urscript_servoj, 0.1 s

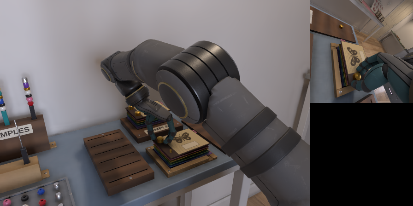R joints -20 49 -30 62 -2 103 138, 496 -37 60, 0 0 -100, -81 -58 0, 25, tips 13 21 104, 20 59 106, 5 58 105. Torso joints 425. Base. Camera 48 268 399, 77 -50 -40, -55 -84 -2
servoj([-0.3511, 0.8481, -0.5199, 1.0751, -0.0361, 1.7974, 2.4121])
rq_move(176)
set_thumb([0.013, 0.021, 0.104])
set_index([0.020, 0.059, 0.106])
set_middle([0.005, 0.058, 0.105])
set_torso([0.425])
set_base([0.000, 0.000, 0.0000])

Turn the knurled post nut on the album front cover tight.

servoj([-0.3612, 0.8367, -0.5188, 1.0945, -0.0537, 1.7780, 2.3885])
rq_move(174)
